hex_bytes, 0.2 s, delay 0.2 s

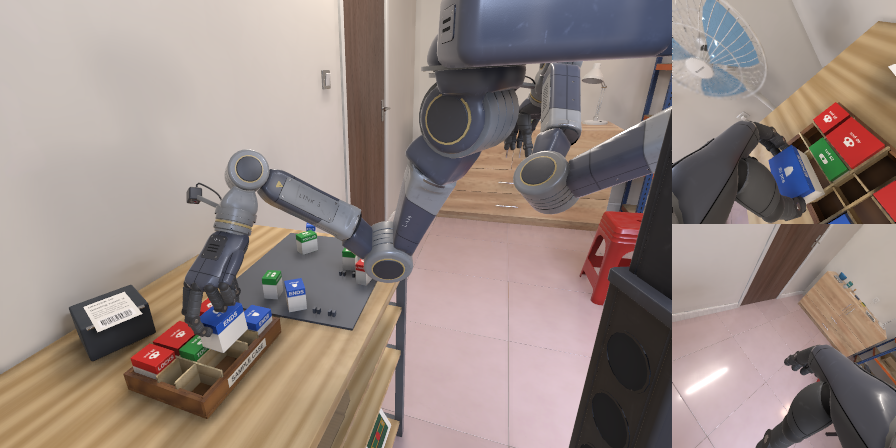R 463 201 972, 0 100 0, 2 0 100, 96, tips 15 -12 123, 21 106 124, 4 106 125, -13 107 122, -28 104 102. L -211 355 518, 3 100 6, 43 -6 90, 59, tips 15 -7 125, 24 -81 126, 7 -82 125, -10 -43 56, -22 -42 51. Base. Camera 1259, -2 37 93, 100 5 0

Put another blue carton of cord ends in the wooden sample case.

8008008008008008000008008008008008008008008008008008008008008008008008008008008008008A1800800800800800800800800800800800800800800800800800800
